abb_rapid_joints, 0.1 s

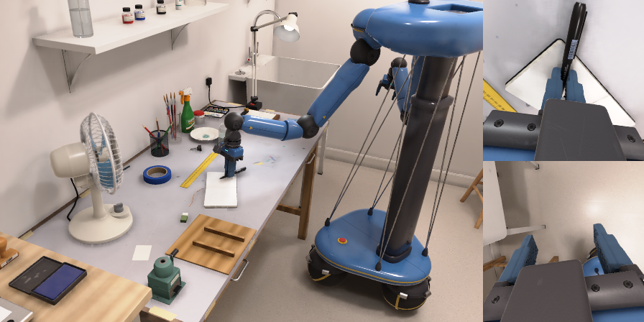R joints 34 -9 139 0 -105 22, 364 -410 861, 36 -24 -90, -80 -57 -16, 80. L joints 70 30 76 -2 -102 -158, 259 733 787, -1 9 -100, -100 -5 0, 9. Torso joints 584. Base. Camera -941 1589 1660, 70 -53 -48, -60 -80 2
T_ROB_R: MoveAbsJ [34.4,-8.7,139.2,0.1,-104.8,22.1], vmax, fine, tool0;
T_ROB_R: g_MoveTo 79.8;
T_ROB_L: MoveAbsJ [70.1,30.3,76.4,-2.1,-102.1,-157.9], vmax, fine, tool0;
T_ROB_L: g_MoveTo 9.2;
Set_torso [584.1];
Set_base [0.0,0.0,0.0];

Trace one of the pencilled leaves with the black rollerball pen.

T_ROB_R: MoveAbsJ [34.5,-8.6,139.1,0.1,-104.8,22.1], vmax, fine, tool0;
T_ROB_L: MoveAbsJ [69.2,29.9,81.0,-1.8,-105.8,-156.1], vmax, fine, tool0;
T_ROB_L: g_MoveTo 0.2;
Set_base [0.0,0.1,0.0];
